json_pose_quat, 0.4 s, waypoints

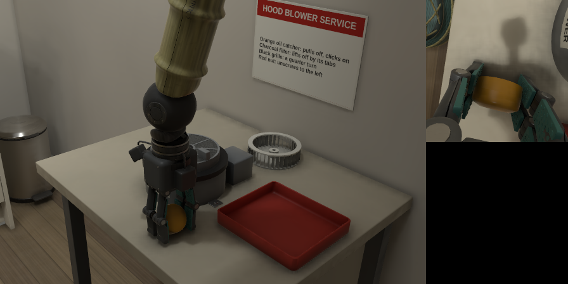R 568 -248 20, 0 0 -100, 97 -26 0, 49. Camera 3 -684 532, 76 47 -44, 54 -84 2
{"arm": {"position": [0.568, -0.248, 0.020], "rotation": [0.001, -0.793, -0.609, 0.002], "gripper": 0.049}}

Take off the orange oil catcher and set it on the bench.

{"arm": {"position": [0.568, -0.247, 0.020], "rotation": [0.000, -0.793, -0.609, 0.002], "gripper": 0.072}}
